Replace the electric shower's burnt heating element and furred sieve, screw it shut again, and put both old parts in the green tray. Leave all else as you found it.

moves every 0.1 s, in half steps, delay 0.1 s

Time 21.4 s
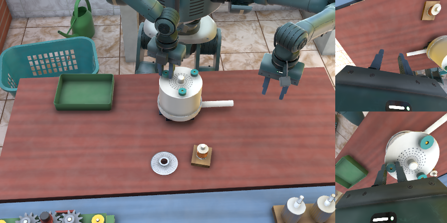C552 R502721466500600500598500481024e439631484 L583708435500600500408500538040e634669487

R500500500502384500500
R502500500501384498500
R502500500501382498500
R502500501501384498500e482532484
R502500501500384498500
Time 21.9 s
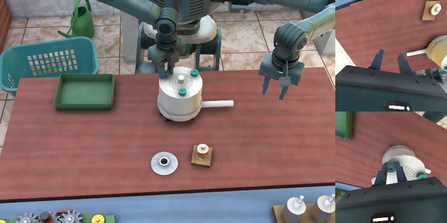C552 R502721466499600500566500575024e434640479 L582708435500600500408500538040e634669487

R502500501501382498500
R502500501502382500500
R502500501502382500500e491528490
R502500501501384498500
R502500501501384498500
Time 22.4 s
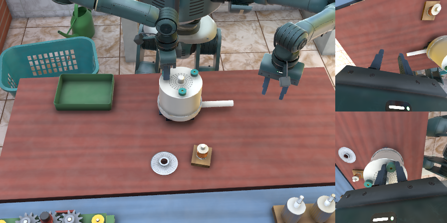C552 R502721466499600500478500598024e431646476 L583708435500600500408500538040e634669487

R502500501502384500500e493526489
R502500501500382500504
R502500501500382500500
R502500501502382500500e496522493
R502500501502382500500
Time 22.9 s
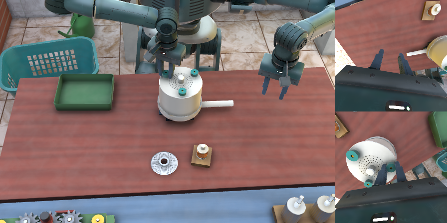C552 R502721466500600500402500521023e429655474 L582708435500600500408500538040e633669487

R502500501502382500500
R502500501502390500500
R502500501501428498500e500508498
hold
hold
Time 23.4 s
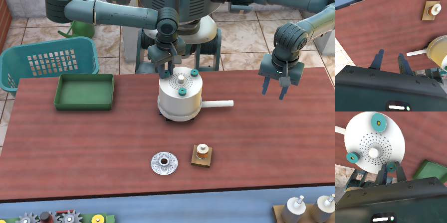C552 R502721466499600500418499442023e428659473 L583708435500600500408500538040e634669487

R502500501500500500500
hold
R502500501500508500510
R502500501500546500500
R500500502500590500500
R500500500500612500500
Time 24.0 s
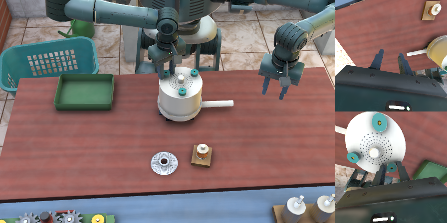C552 R503721466499600500409500459033e429657473 L583708435500600500408500538040e634669487

R500502500500616500500e502476508
R500500500500616500500
R498500500500618500500
R498500500500618500500
R500500500500618500500e509470510
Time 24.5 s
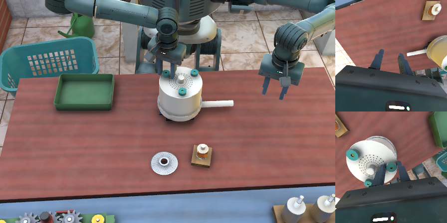C552 R502721466500600500418500558033e429651475 L583708435500600500408500538040e634669487

R500500500500618502500
R500500500500618502500
R500500500498616500500
R500500500498616500500e511466514
R500500500500618500500
